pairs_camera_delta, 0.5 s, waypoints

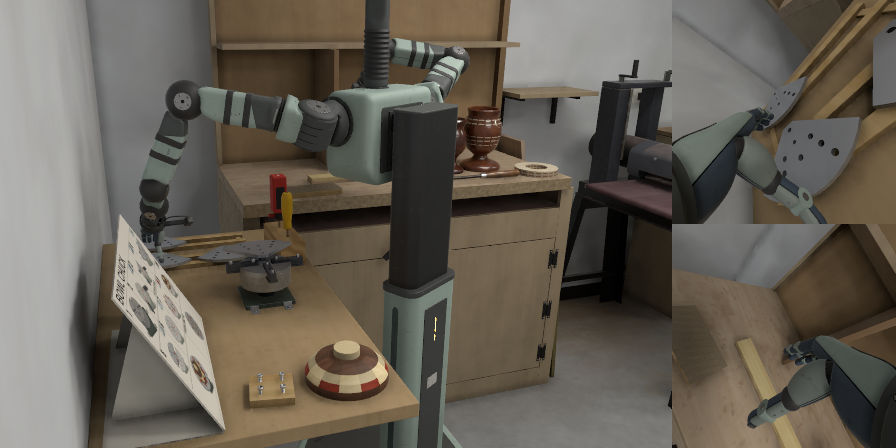R 55 -353 2099, 0 94 33, -63 -26 73, 81, tips 13 -10 103, 18 89 104, 3 90 105, -11 90 102. L -485 80 1687, -4 92 38, 41 36 -84, 81, tips 12 31 89, 18 -110 89, 3 -110 90, -10 -111 88. Base. Camera 654, 1 -95 -32

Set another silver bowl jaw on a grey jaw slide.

R: position x=+0 y=+0 z=+1 rotation rx=+0.1 ry=+0.0 rz=-0.1 | L: position x=+5 y=+3 z=+8 rotation rx=-0.1 ry=+6.1 rz=+1.8 thumb thumb_x=+1 thumb_y=+0 thumb_z=+0 index index_x=+0 index_y=-1 index_z=-1 middle middle_x=+0 middle_y=-1 middle_z=-1 ring ring_x=+0 ring_y=+0 ring_z=+0 | base forward=+0 left=+0 turn_left=+0.0
